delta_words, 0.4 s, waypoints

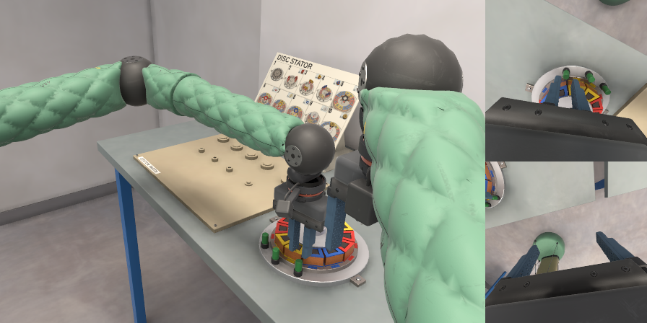R 151 314 382, 0 100 0, 57 0 -82, 110. L 119 510 672, 1 100 0, -71 0 71, 21. Camera 1437, 1 44 90, 100 -2 0

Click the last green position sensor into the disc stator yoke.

R right 0 tipaway 0 L up 89 tipaway 0 open 41
